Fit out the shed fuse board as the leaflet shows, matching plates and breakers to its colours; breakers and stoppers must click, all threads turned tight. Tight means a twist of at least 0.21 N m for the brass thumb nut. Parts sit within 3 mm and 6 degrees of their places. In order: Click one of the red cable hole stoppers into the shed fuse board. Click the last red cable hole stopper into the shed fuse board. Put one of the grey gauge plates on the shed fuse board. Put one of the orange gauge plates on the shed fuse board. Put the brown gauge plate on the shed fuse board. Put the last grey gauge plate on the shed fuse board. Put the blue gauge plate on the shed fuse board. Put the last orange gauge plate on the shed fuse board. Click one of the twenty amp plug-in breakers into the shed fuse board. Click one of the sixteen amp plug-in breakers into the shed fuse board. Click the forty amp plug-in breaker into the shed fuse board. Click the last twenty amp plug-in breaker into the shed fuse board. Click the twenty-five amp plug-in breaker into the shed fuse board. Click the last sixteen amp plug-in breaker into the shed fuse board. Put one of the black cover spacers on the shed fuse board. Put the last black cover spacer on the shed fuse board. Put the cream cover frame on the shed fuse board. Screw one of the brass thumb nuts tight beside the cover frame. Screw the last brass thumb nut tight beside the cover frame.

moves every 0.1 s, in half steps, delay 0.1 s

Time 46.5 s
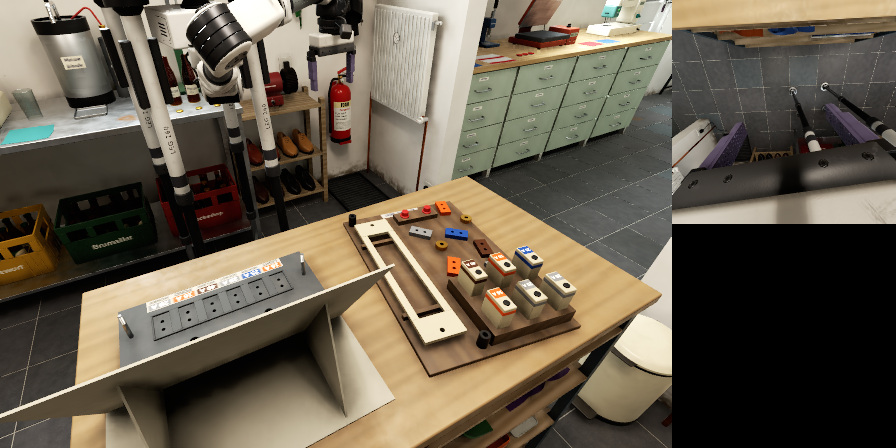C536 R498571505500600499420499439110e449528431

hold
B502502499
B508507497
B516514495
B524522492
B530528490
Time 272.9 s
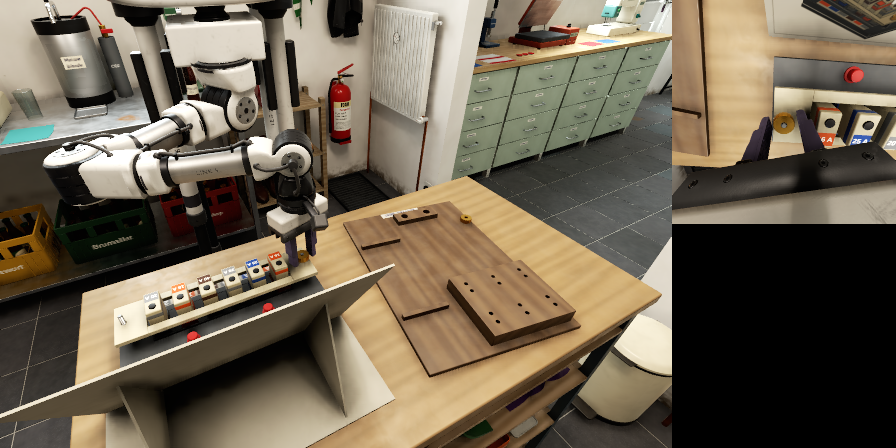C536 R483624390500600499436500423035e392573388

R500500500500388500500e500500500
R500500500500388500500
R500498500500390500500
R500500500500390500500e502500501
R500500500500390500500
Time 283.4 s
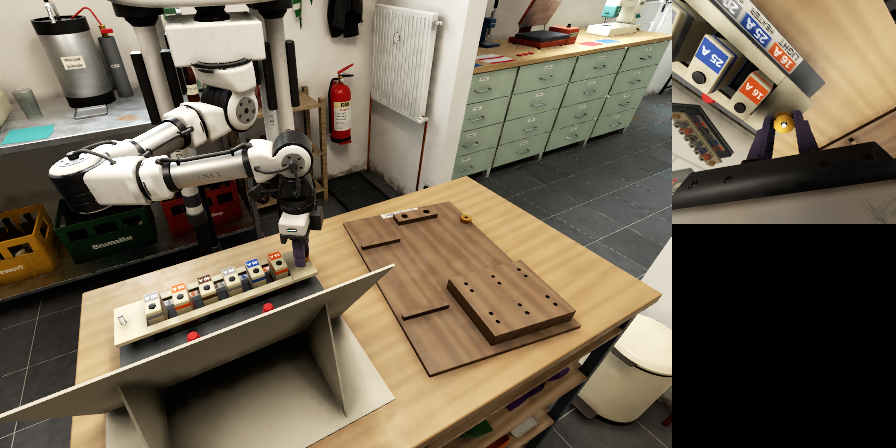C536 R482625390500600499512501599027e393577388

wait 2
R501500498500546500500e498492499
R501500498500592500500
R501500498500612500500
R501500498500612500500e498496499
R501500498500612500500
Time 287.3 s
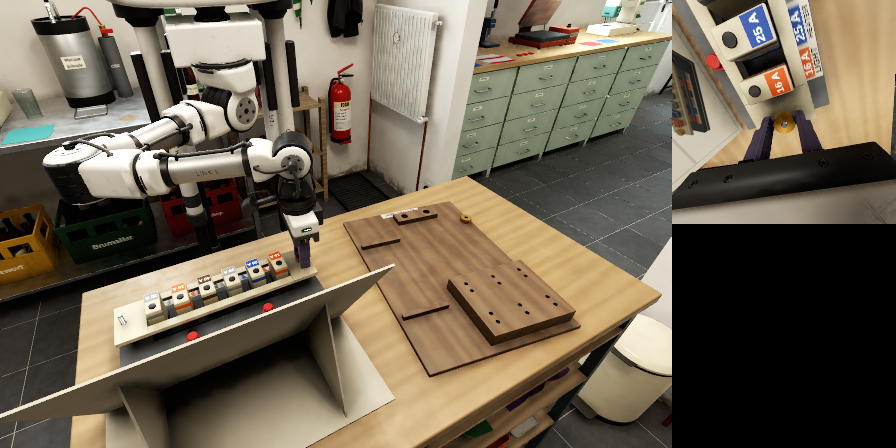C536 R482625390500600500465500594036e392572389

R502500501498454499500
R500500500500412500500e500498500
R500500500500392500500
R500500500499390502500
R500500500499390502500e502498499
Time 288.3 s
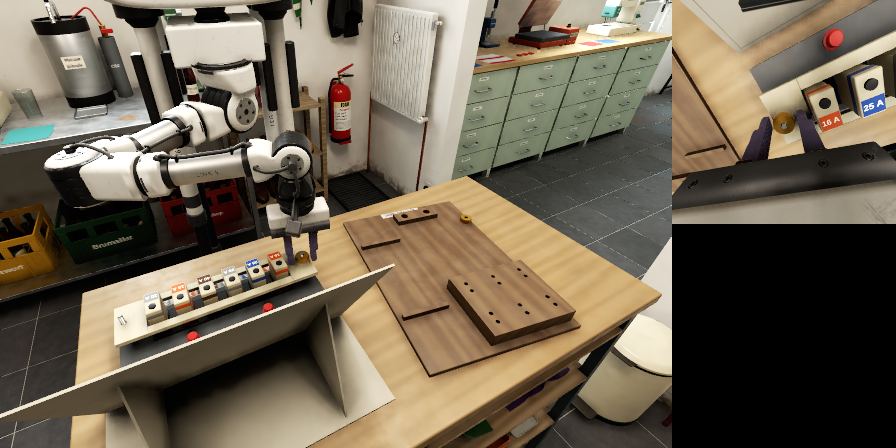C536 R483625390500600499407500464036e392574389

R500500500500390500500
R501500498500390500500e500500500
R500500500500388500500
R499500502499388502500
R500500500499390502500e501498498
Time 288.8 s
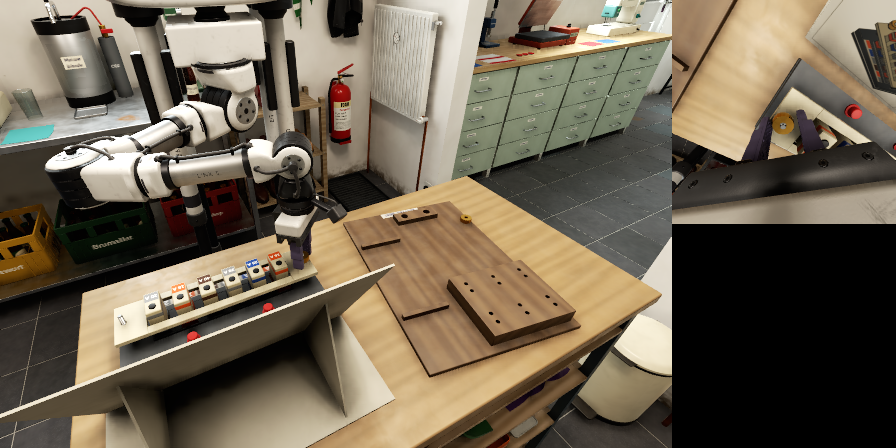C536 R483625390500600500483500401036e393575388

R500500500500390500500
R500500500500388500500e502500501
R499500502500388500500
R499500502500390500500
R500502500500390500500e500502500
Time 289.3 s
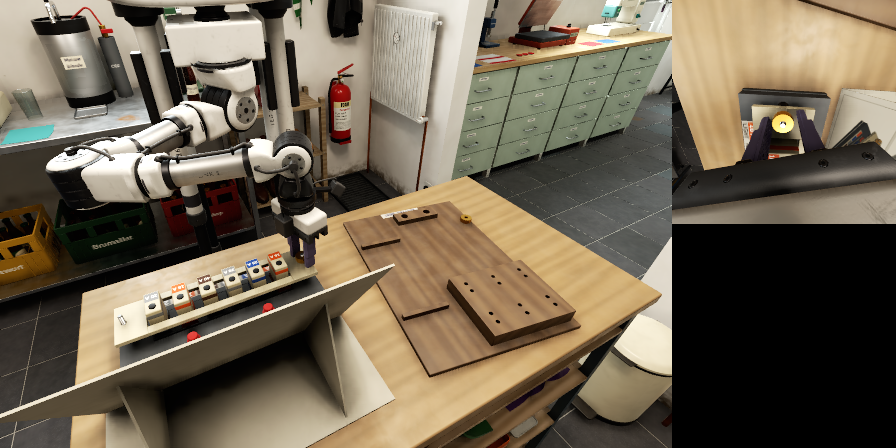C536 R482625390500600499582500443036e393575388

R500500500500390500500
R500500500500390500500
R500498500500388500500e500500500
R500500500500388500500
R498500499500390500500e502498501
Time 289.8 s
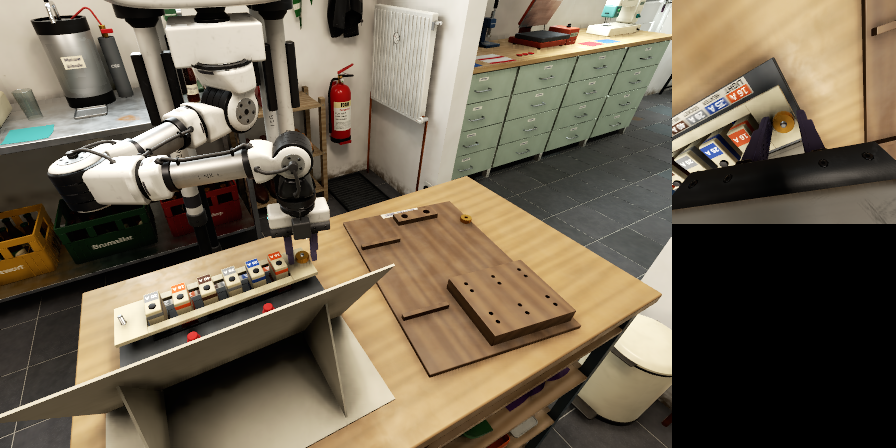C536 R482625390500600500591500542036e393576388

R498500499500390500500
R500500500498390499500e502498501
R500500500500396500500
R500500500500434500500
hold
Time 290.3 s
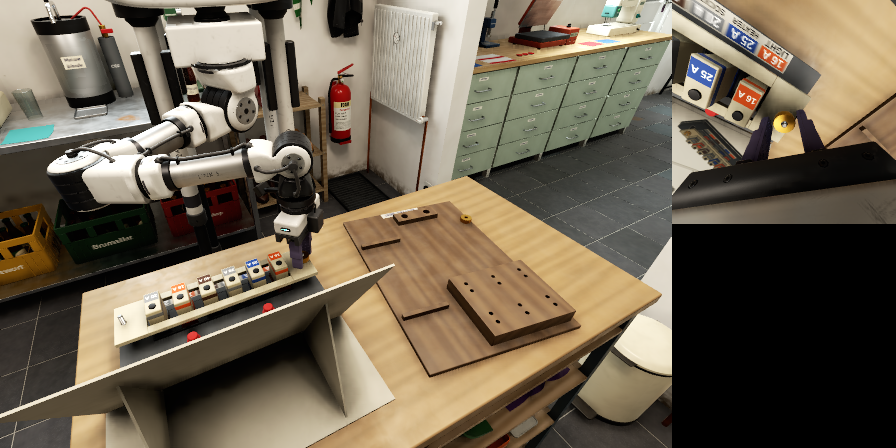C536 R482625390500600499522501597036e393576388

hold
R500500500500500500465
hold
hold
hold
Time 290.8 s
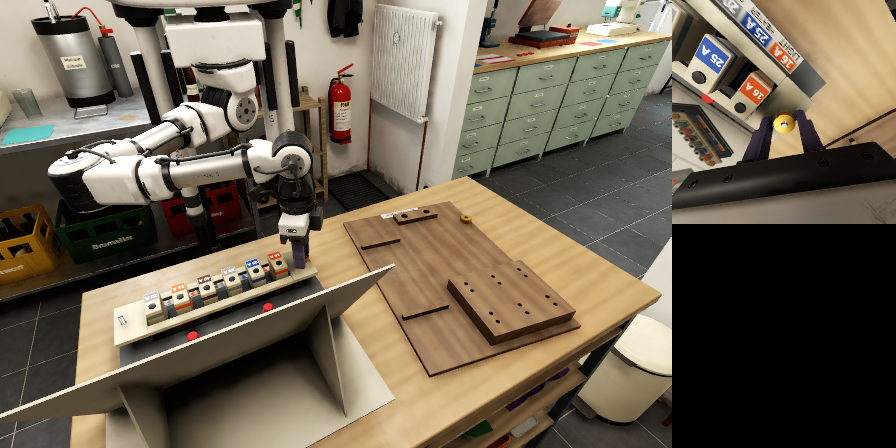C536 R482625390500600499512501599028e393576389

hold
hold
R499500498500544500500
R501500498500586500500e498494499
R501500498500602500500
R501500498500604500500
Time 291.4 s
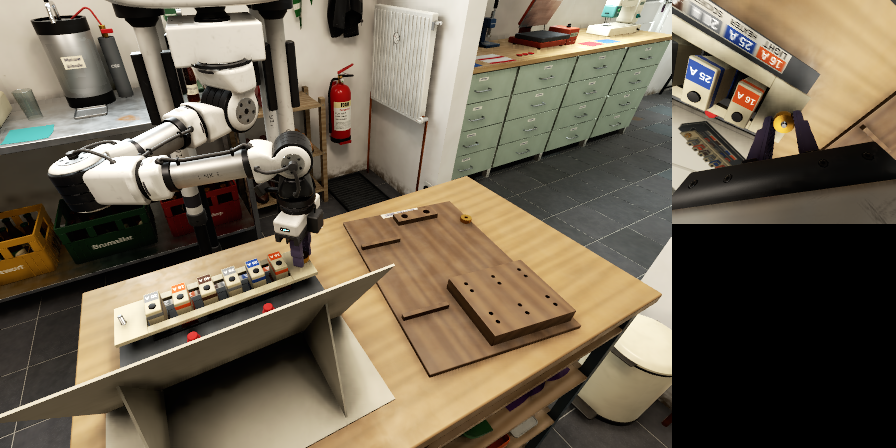C536 R482625390500600500542501591027e393576388

R501500498500606500500
R501500498500606500500e500498500
R501500498500604500500
R501500498500604500500e498494499
R501500498500604500500
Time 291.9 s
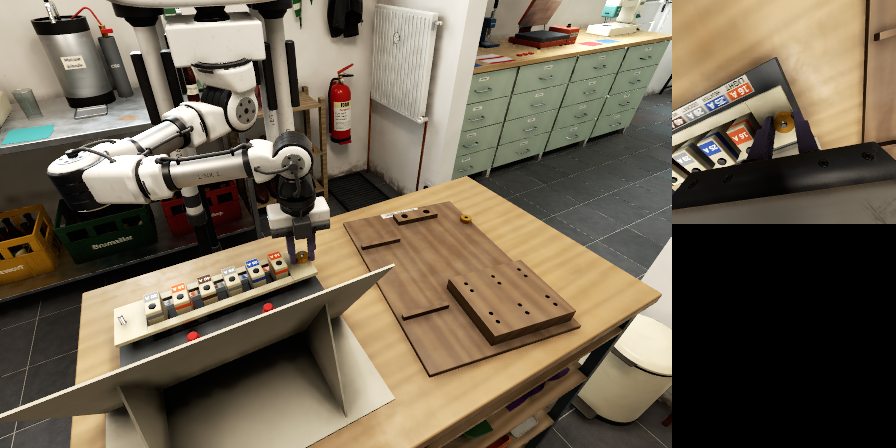C536 R482625390500600500598501518027e393576388

R501500498500604500500
R501500498500606500500e500494500
R501500498500606500500
R501500498498604499500
R502500499498604499500
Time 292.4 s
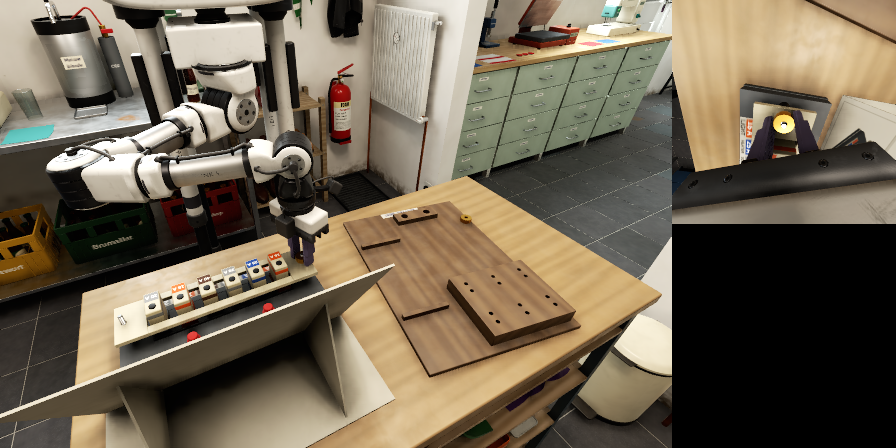C536 R482625390500600500570500429027e393575388

R502500499500606500500e502494499
R502500499501600498500
R501500498501566498500
hold
R501500498
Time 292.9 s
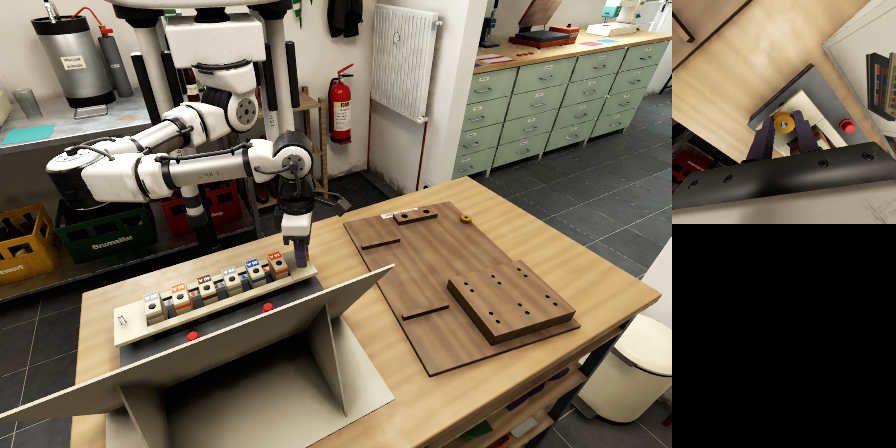C536 R482625390500600500495500400027e393575388

hold
R501500498498502499510
R501500498498502499508
hold
hold
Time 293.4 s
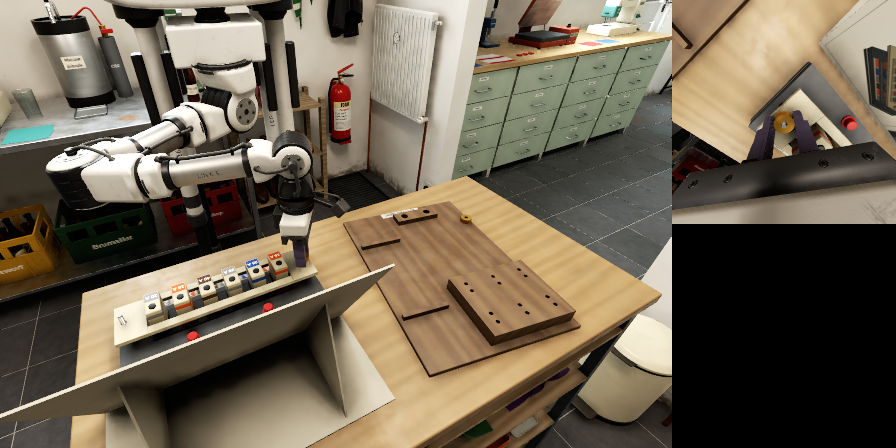C536 R482625390500600499492499400034e392575389

hold
hold
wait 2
R502478501
R509458505500496500500
R536454519500490500500
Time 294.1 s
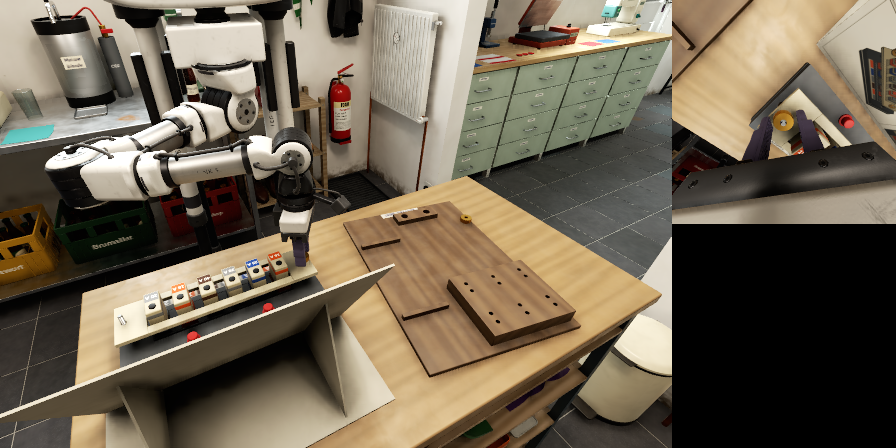C536 R483622390500600499492499400035e393574388

R567466536502484501506
R587484546502482501500e595476460
R593498547500480500500
R594506550500478500500
R592510549500478500500
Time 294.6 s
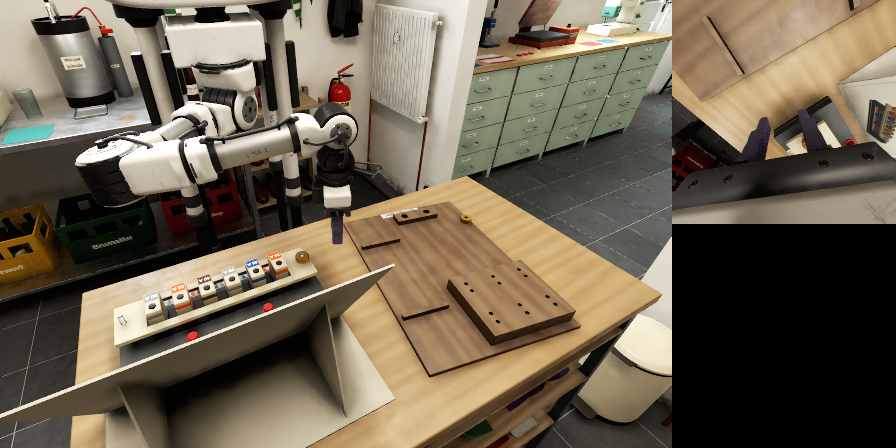C536 R503616400500600499508499400041e412568380

R593512547500478500500e610500486
R593514547501480498500e608500493
R594512550501480498500e608500502
R592514549501478498500e604502507
R592514549500478500500e602506513
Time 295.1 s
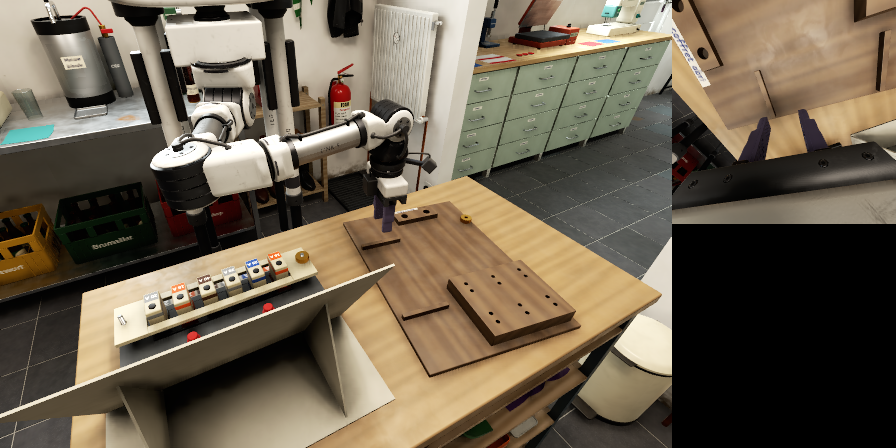C536 R528620413499600500528500404041e443568377

R593510547500480500500e604500521
R592514549501478498500e599506526
R592512549501478498500e593508531
R592512549501480498500e597500540
R592516549501480498500
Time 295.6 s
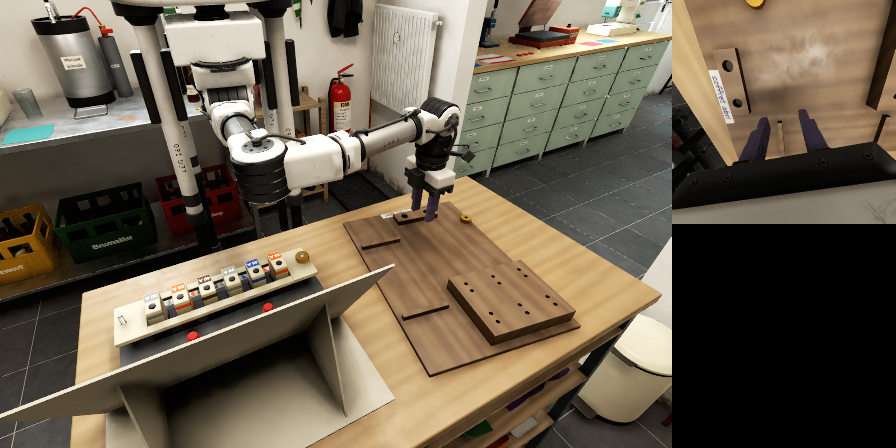C536 R553623426499600500547500412041e471569383

R593514547501478498500
R593516547501478498500
R589524546500480500500e581506559
R583530543498482499500e572504560
R563534533499486498500
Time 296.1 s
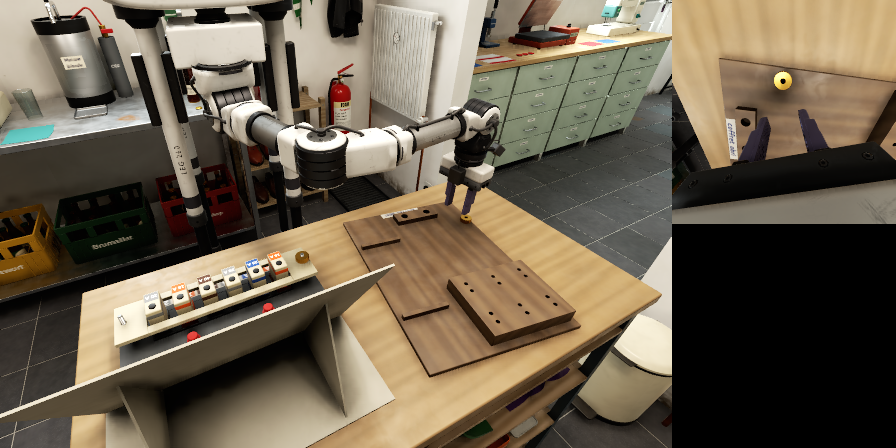C536 R578628439499600500563501422041e495571397

R540536520501490498500
R519524507
hold
hold
hold
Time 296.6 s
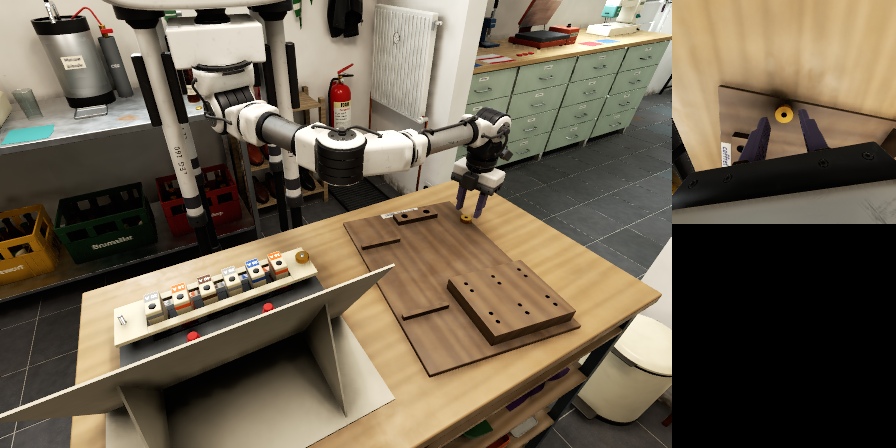C536 R585634443500600500567500426041e503574405

R499514498
R498528499
R498532499
R500526500
R500516500
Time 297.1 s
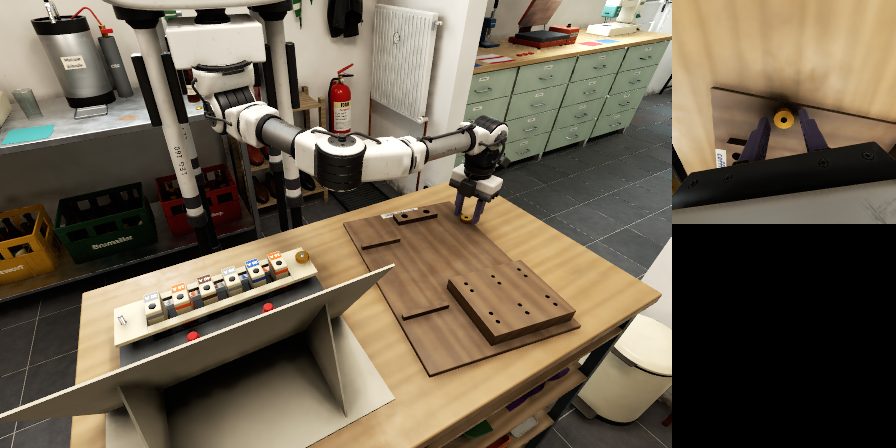C536 R585640443500600500567500426041e503578405

hold
hold
R500500500500500500460
hold
hold
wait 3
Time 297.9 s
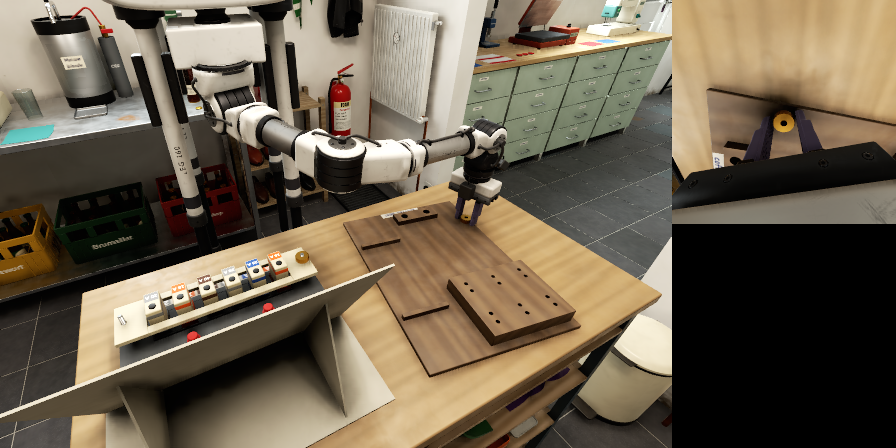C536 R585640443500600500567500426028e503578405

hold
hold
R497476497
R488450492500498500500e487472486
R464436481500492500500e470464468
R438436468500488500500e448466450
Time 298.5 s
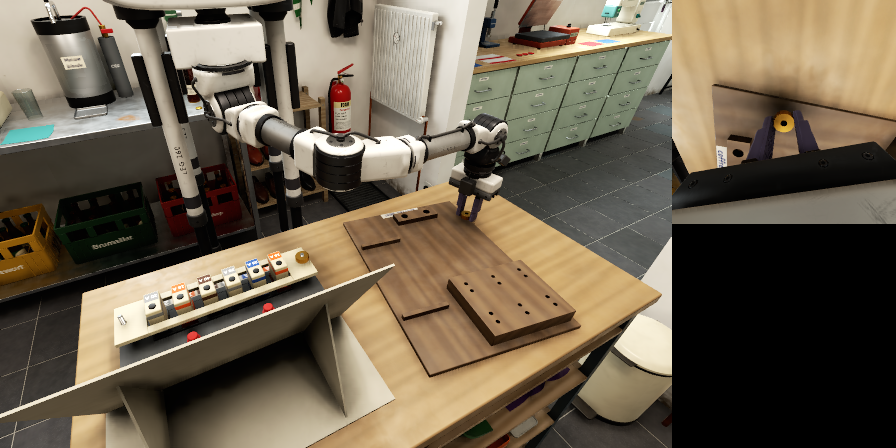C536 R584635442500600500568500426027e502576404

R420450458500486500500e428474440
R410466451500484500500e420486440
R406478450501482502500e411494441
R404486450501482502500e410496449
R404490450499482502500e407496455
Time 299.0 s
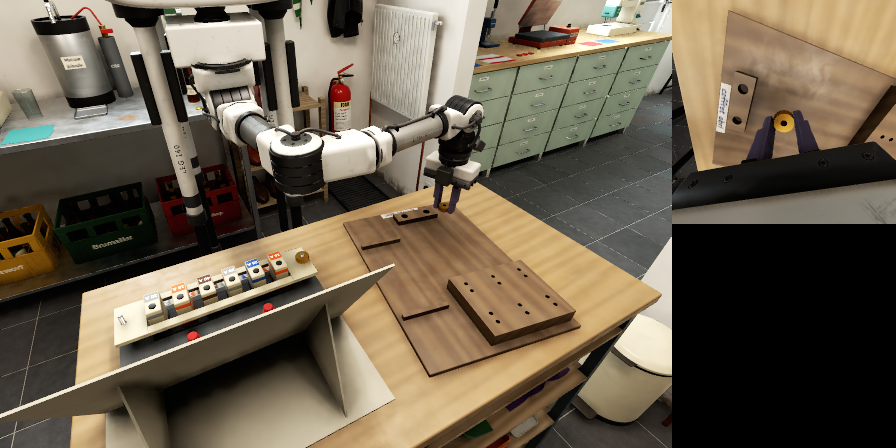C536 R563623431501600500577500437027e483570389

R402492449499482502500e401502459
R402490449500480500500e399498467
R404490450500480500500e394496472
R402490449499482502500
R404490450501482502500
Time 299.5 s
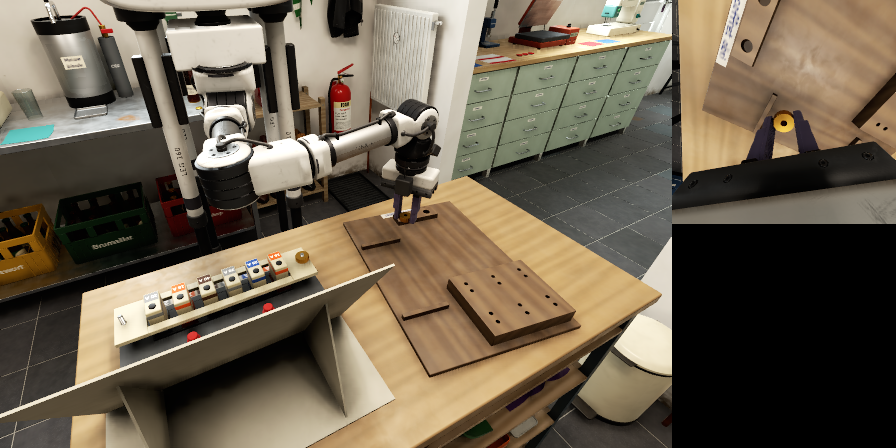C536 R534620416501600500588499452027e449569377

R404492450502482501500e388506493
R404490450500482500500e387500503
R402490449499482502500e388504507
R402490449499482502500e389506516
R404488450500482500500e390504522
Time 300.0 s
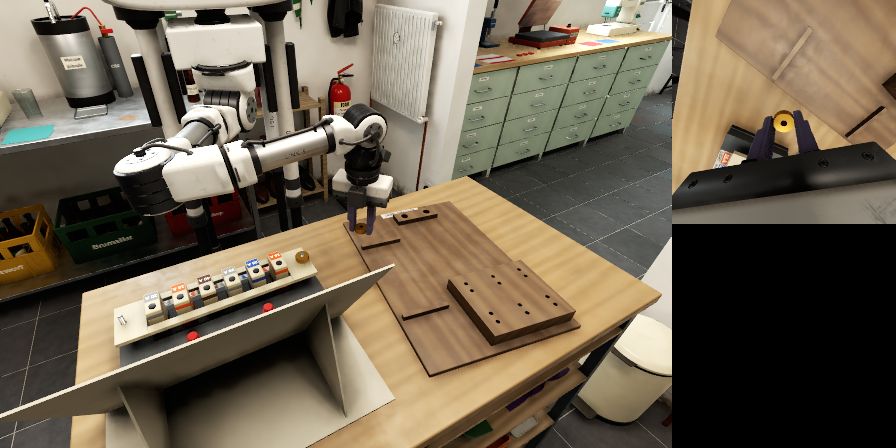C536 R511618404500600500594500466027e425571377

R404492452500482500500e391506531
R404490450500482500500e395500539
R407488448499482502500e398472546
R404490450499482502500e402470553
R404490450500482500500e409490557
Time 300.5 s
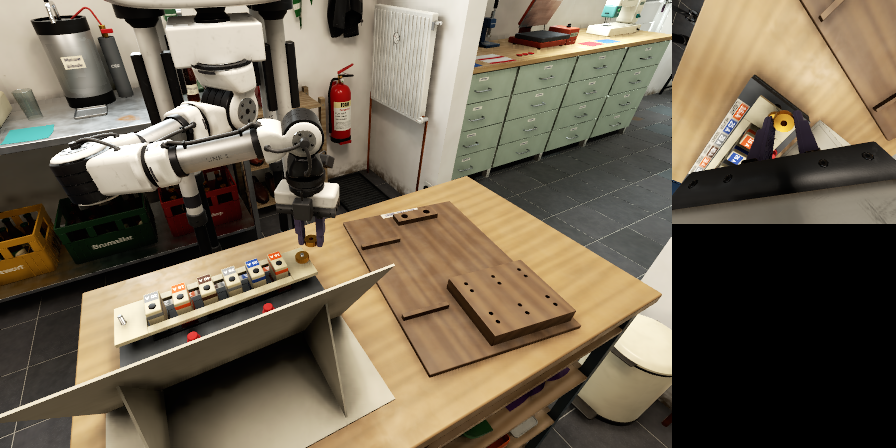C536 R485616391500600500599500483027e395569387

R404490450500482500500e419506558
R404490450500484500500e427498560
R406490452499482502500e430476563
R404488450499482502500e441470562
R404490450500482500500e451492557
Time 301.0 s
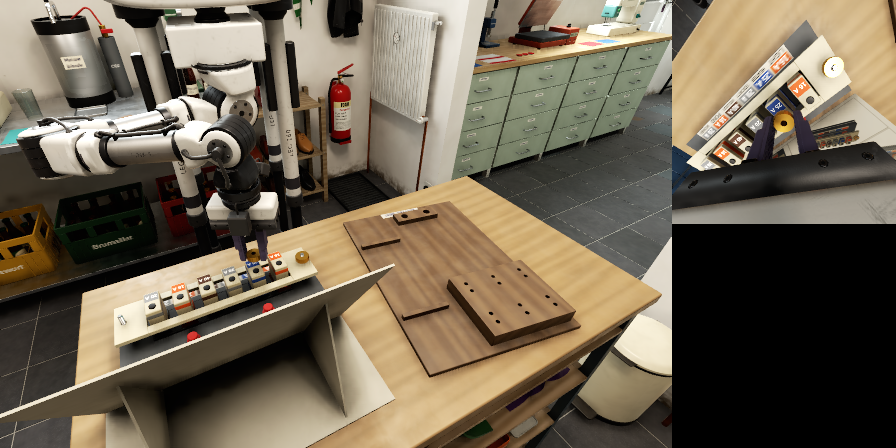C536 R459613377500600501600500500027e373567403

R404490450500482500500e458506551
R406490450500482500500e461506549
R406492452500482500500e469508543
R404492450498482501500e474504538
R404496450498482501500e480502532
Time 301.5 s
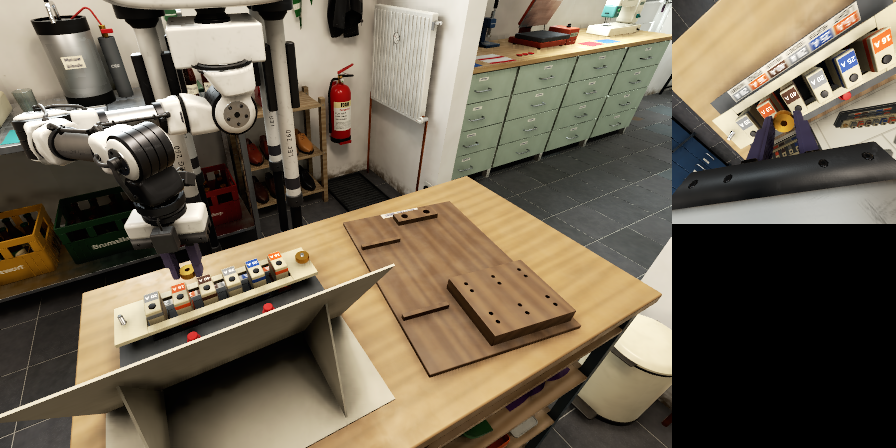C536 R433610364500600501599499516027e362567417

R406506452499482502500e485510525
R413518454500484500500e488514519
R437532467500488500500e492518512
R462540481499492502500e493520509
R486526492
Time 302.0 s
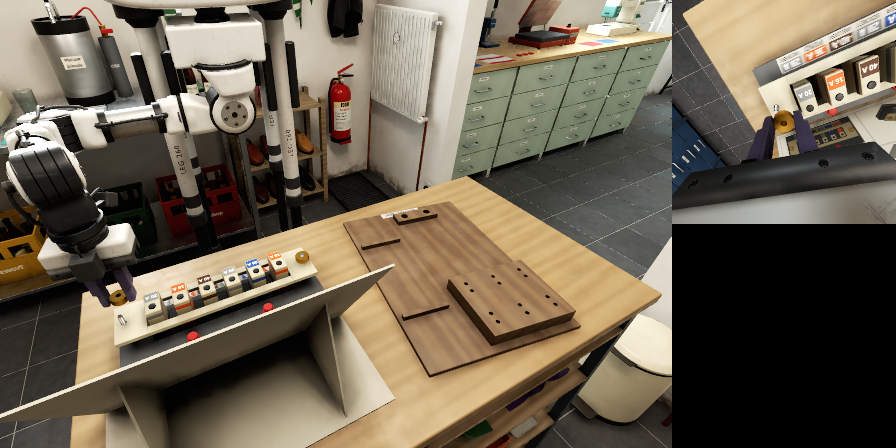C536 R410613352500600501595499531027e358570424

R497508497
hold
hold
R502510501498500499500
R502518501
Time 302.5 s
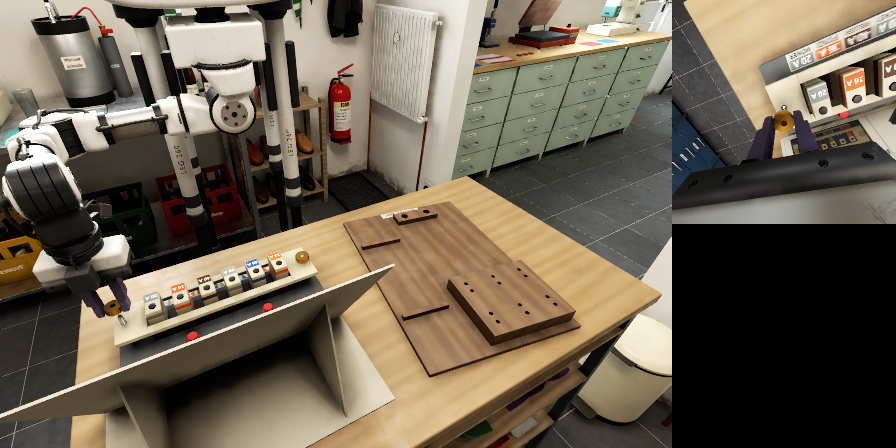C536 R408617351499600501595501533027e358571424

R499518502
R500514500
R500508500
hold
hold
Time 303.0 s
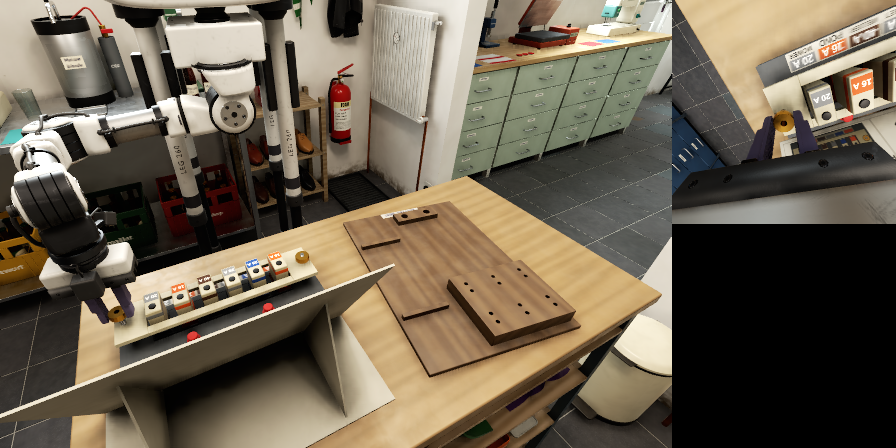C536 R408621351499600500595501533027e357574425

R500508500
R500516500
R500516500
R500510500499508502500
R500506500498546501500e500496500
R498504499498586499500
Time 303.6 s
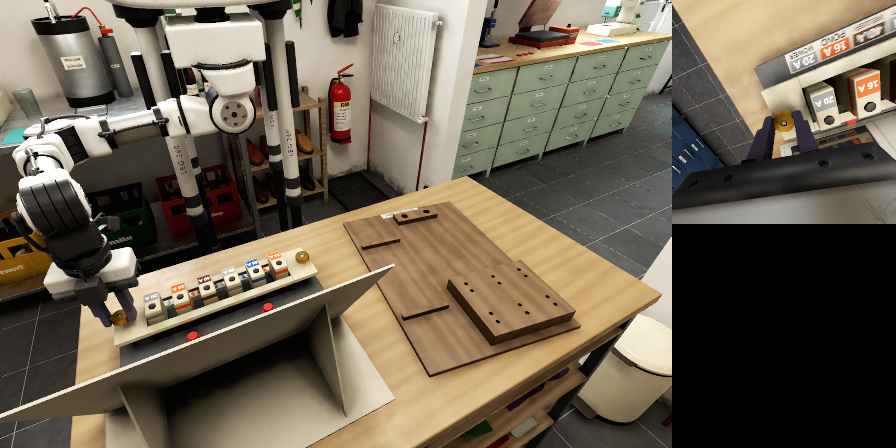C536 R408623351499600500595501530027e357575425

R498504499500604500500
R498504499500608500500e499506502
R500504500500610500500
R500504500500610500500e500502500
R500504500500610500500
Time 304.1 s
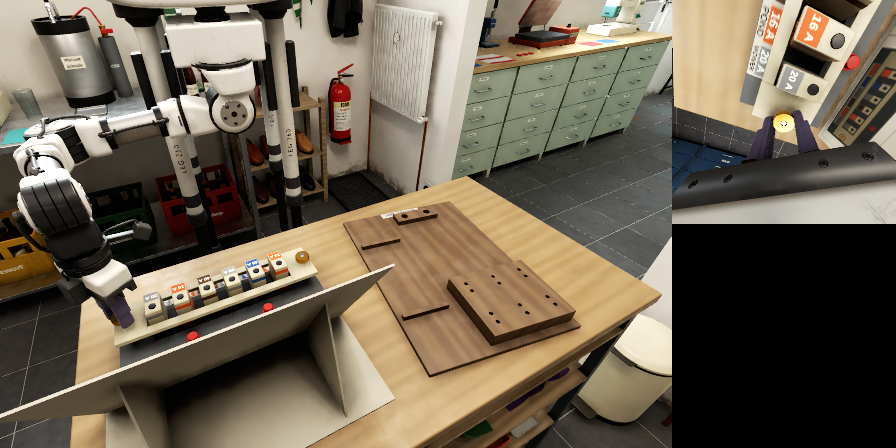C536 R408623351499600500583501444027e357576425

R500504500500608500500e500504500
R500504500498608499500
R500504500498610499500e499504502
R500504500500610500500
R500504500500608500500e500502500
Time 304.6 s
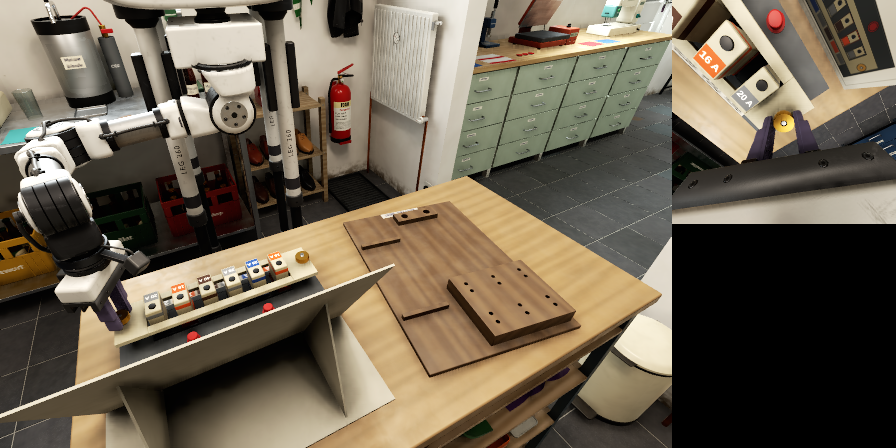C536 R408623351499600500495500400027e357577425

R500504500498608499500
R500504500498608499500e499504502
R500504500500610500500
R500504500500610500500
R501504498498608499500e499506502
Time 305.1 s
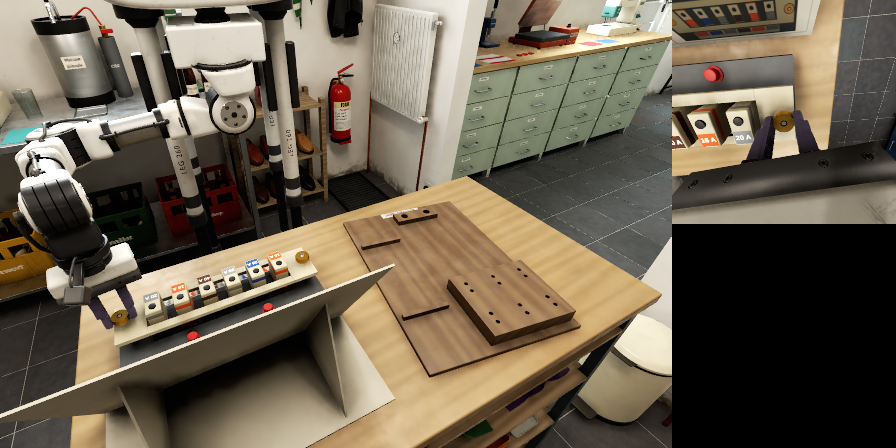C536 R408624351499600500413499451027e357578425

R501504498498608499500
R501504498500608500500
R501504498500610500500e499510502
R501504498498610499500
R501504498498608499500e500496500
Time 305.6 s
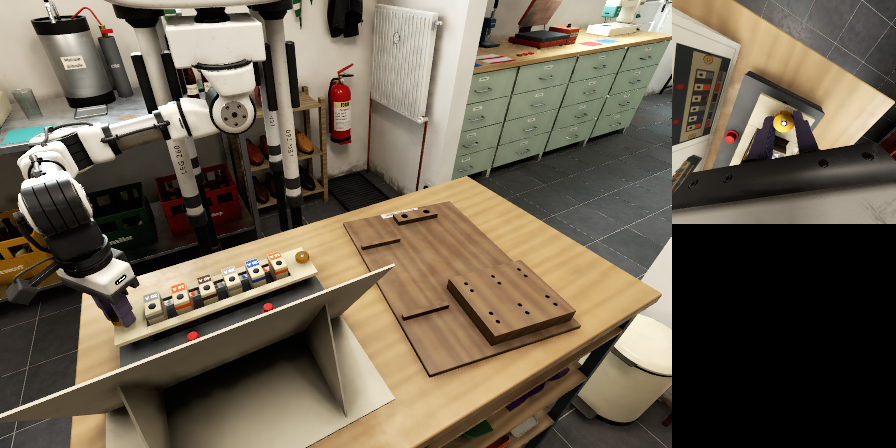C536 R408624351499600500418499557027e358580425

R501504498500608500500e495470505
R499504498498608499500e494472507
R499504498498610499500
R499504498500610500500e500502500
R499504498500608500500
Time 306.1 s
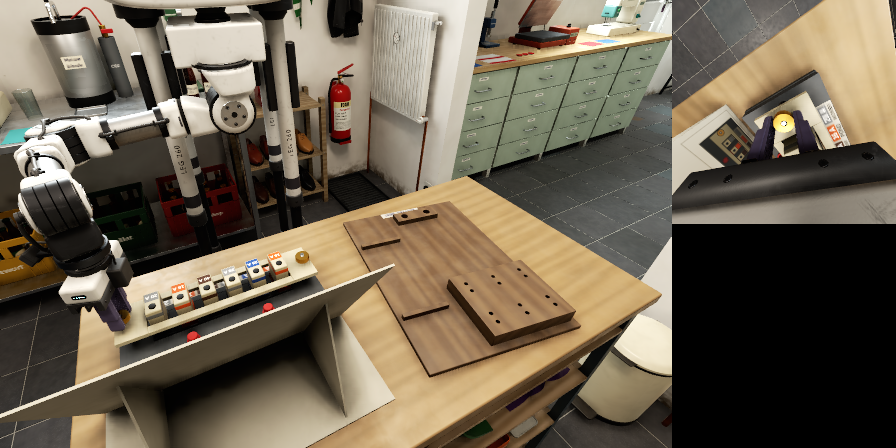C536 R408624351499600500494500600027e357576425

R499504498498600499500
R499504498498564499500
R500504500500524500500
hold
hold
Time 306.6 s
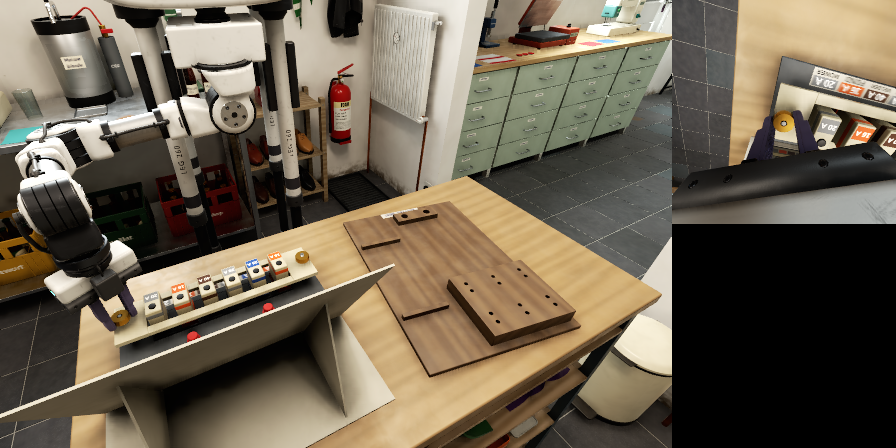C536 R408624351499600500559500581027e357578425

R498504499500500500510
R498504499500500500508e500496500
Re500496500
hold
hold
hold
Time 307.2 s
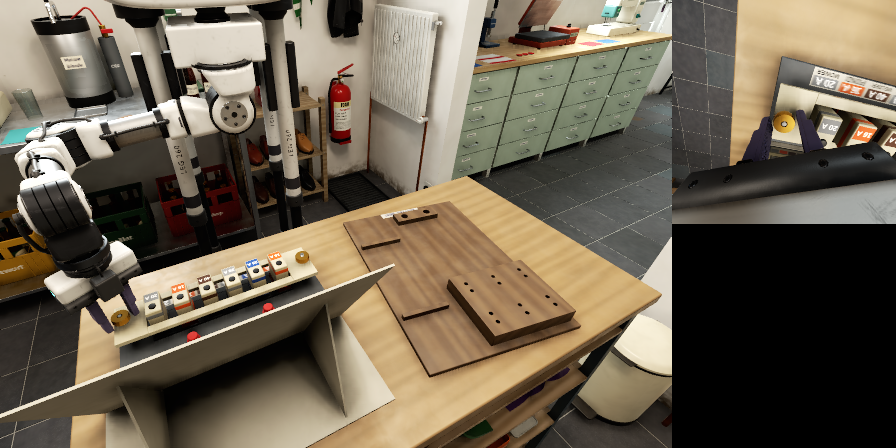C536 R408624351499600500559500581035e357577425

R502500501500492500500
R502500501500454500500
R500500500499412502500e501492498
R500500500499392502500
R500500500500390500500e500496500
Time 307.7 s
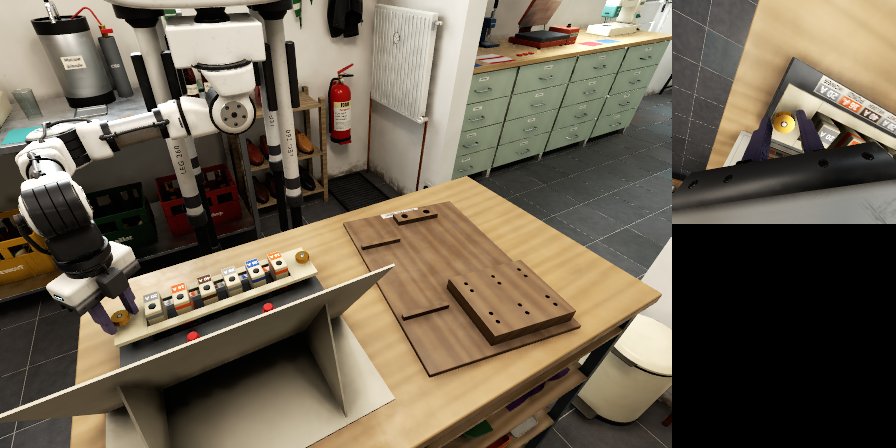C536 R408624351499600500529501596035e357577425

R500500500501390498500
R500500500500390500500e500494500
R500500500500388500500
R499498502500388500500e500494500
R499500502500390500500
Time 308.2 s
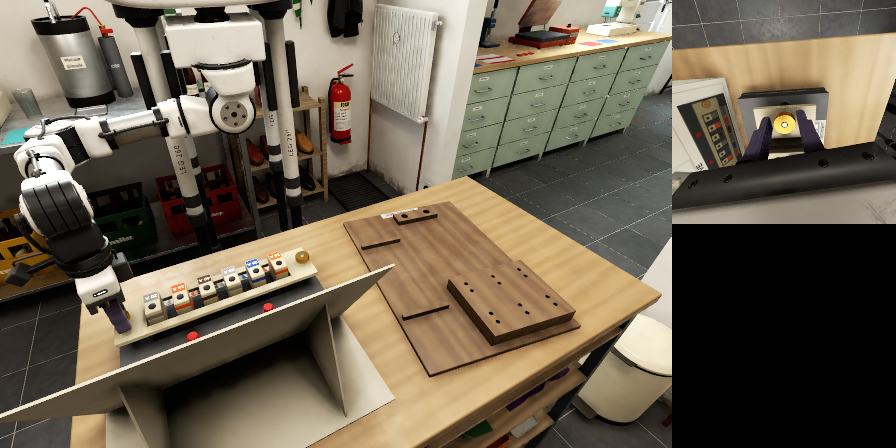C536 R408624351499600499433500574035e357576425

R500500500499390502500e500496500
R498500499499390502500
R498500499502390501500e501492498
R500500500502388501500
R500498500500388500500e500496500
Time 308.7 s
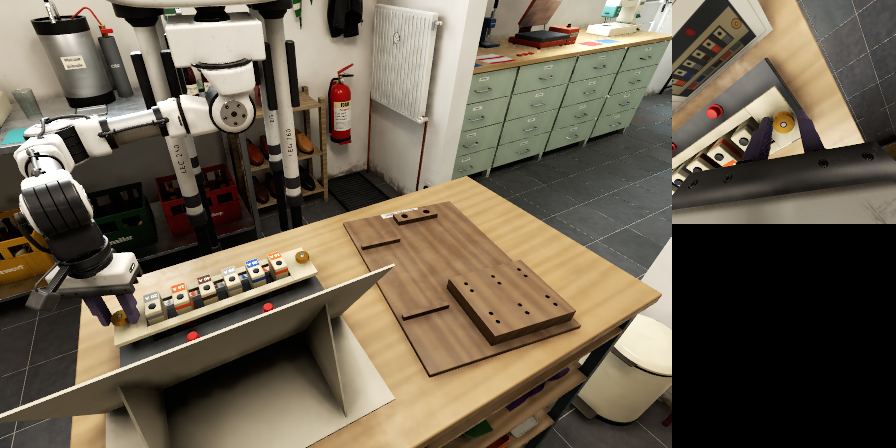C536 R408624351499600500402499480035e357575425

R500498500500390500500
R500500500500390500500e500496500
R501502498500388500500
R498500499499388502500e501492498
R500500500499390502500
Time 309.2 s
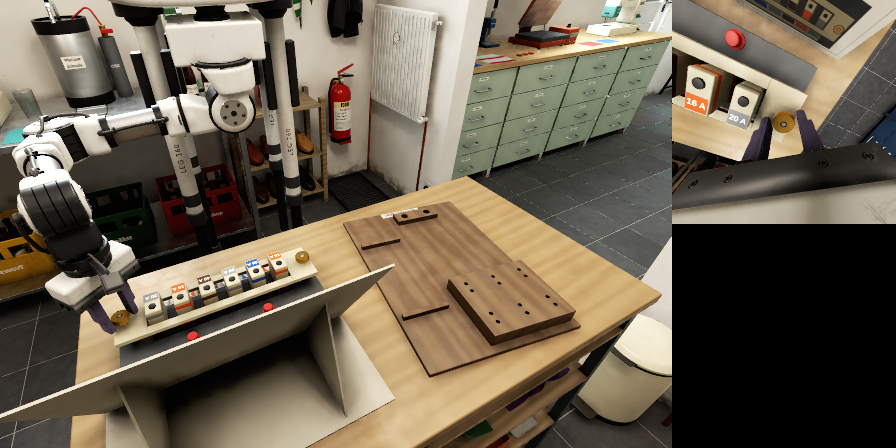C536 R408624351499600500468500405035e357575425

R500498500500390500500e500498500
R501498498500390500500
R500500500500390500500e500494500
R500502500500388500500
R500500500500388500500
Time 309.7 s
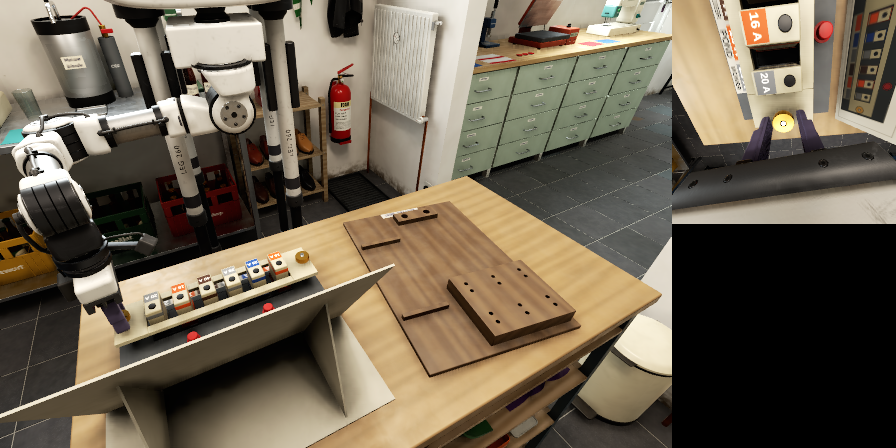C536 R408624351499600500565500424035e357574425

R500500500500390500500e500498500
R500498500500390500500
R500498500500390500500e500496500
R502500501500396500500
R502502501500434500500
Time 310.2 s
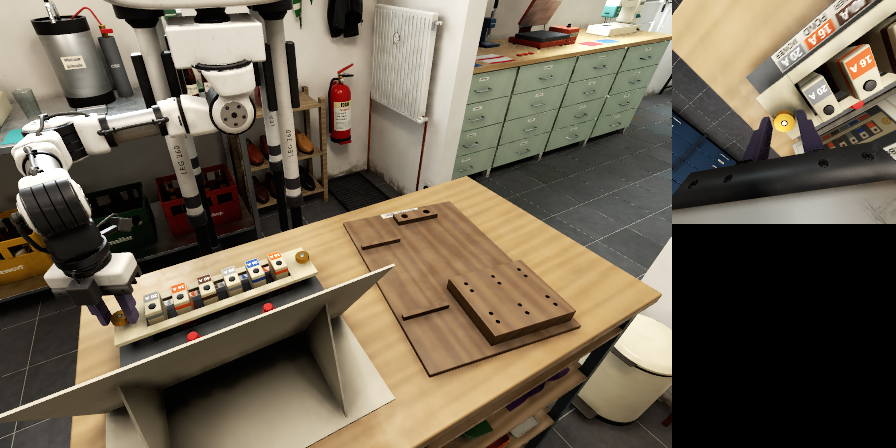C536 R408624351499600500599501517035e357574425

hold
hold
R498498499500500500465
hold
R500500500
